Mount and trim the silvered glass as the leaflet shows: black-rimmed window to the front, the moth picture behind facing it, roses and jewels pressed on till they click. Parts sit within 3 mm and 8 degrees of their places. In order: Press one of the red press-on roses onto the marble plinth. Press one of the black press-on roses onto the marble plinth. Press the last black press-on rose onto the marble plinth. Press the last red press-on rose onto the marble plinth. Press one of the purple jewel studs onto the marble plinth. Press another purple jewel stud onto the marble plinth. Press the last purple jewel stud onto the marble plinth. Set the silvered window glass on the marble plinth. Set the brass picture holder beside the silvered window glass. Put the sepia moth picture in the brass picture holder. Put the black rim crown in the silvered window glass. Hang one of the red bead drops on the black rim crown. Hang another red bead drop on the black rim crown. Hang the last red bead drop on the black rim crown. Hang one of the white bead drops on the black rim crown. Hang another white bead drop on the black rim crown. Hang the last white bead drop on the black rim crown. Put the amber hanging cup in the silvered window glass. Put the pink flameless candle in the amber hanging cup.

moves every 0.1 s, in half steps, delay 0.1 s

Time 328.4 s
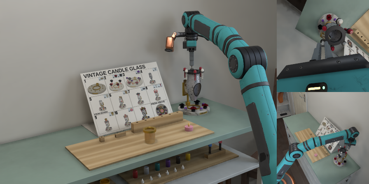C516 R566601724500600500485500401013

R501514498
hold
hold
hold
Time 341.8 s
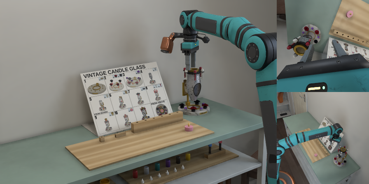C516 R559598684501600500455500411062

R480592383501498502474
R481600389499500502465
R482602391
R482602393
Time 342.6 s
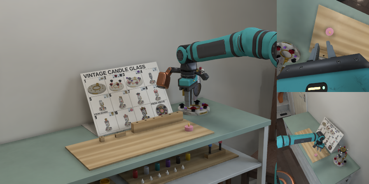C516 R552633646501600500454501411024

R494552458
R497536476
R499518490
hold
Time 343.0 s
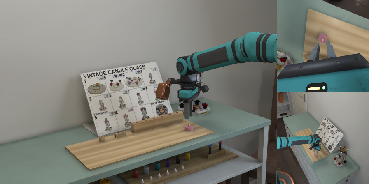C516 R550642638500600500453500412024

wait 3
R502498499
hold
R502498501
hold
R502498499
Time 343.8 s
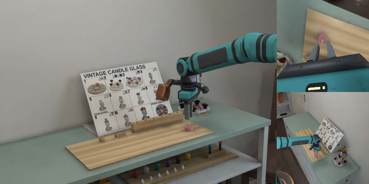C516 R551643639500600500453500412024

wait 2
R501516498
R501532498
R501542498
R501536498
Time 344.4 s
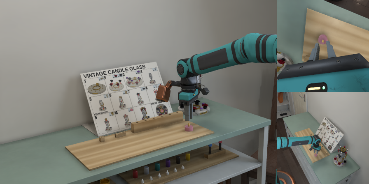C516 R551645639500600500453500412024

R500520500500500500500
hold
hold
R501498498500500500476
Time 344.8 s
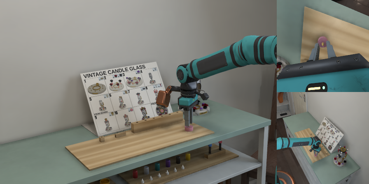C516 R550650639500600500453500412024

hold
hold
hold
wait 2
R502480499
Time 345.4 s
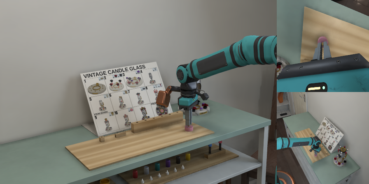C516 R550650639500600500453500412007

R502460501
R504432513
R505412532
R510398559
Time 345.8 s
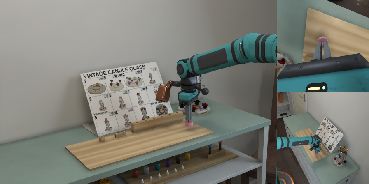C516 R551643640500600500453500412007

R513392584
R518388601
R518388607
R520386607
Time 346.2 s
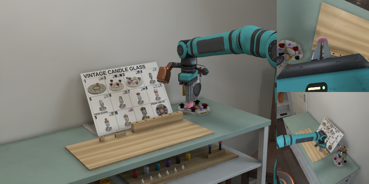C516 R553624655500600500453500412007

R520386607
R520388607
R521392611
R524400616
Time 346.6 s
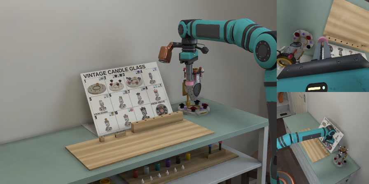C516 R556604674500600500453500412007

R528412623
R534432628
R536456629
R534482615
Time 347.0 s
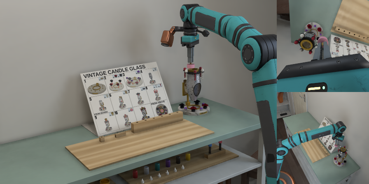C516 R561589696500600500452500412007

R530502593
R522514562
R514518535
R506514515
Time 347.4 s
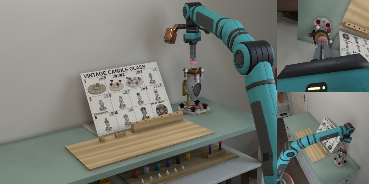C516 R566590711500600500453500412007

hold
hold
hold
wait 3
R499498496
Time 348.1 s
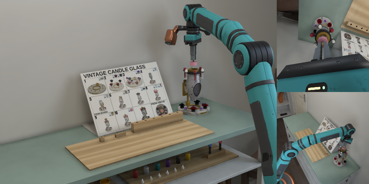C516 R566591713500600500453500412007

hold
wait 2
R499510496
R499524496
R499532498
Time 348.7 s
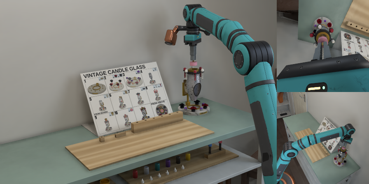C516 R566592713500600500453500412007

R501532498
R501538498
R501544498
R501552498
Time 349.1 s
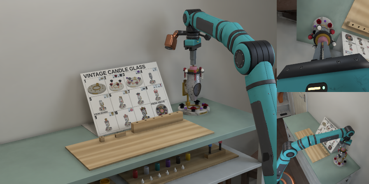C516 R566598713500600500453500412007

R501552498
R501544498
R501530498
R499514498
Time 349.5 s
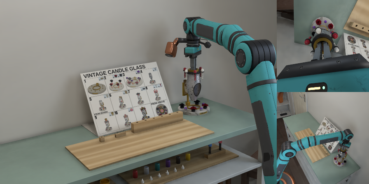C516 R566608712500600500453500412007

hold
hold
R499498498
hold
R499498498500500500510
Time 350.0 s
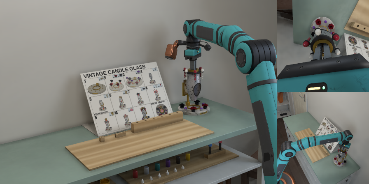C516 R566610712500600500453500412007

R501498498500500500503
hold
hold
R499496498
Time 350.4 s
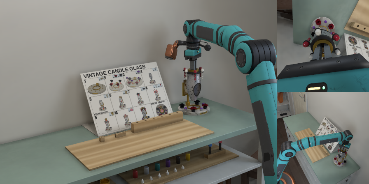C516 R566610712500600500453500412010

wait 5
R499480498
R499462498
R501442498
R503430497
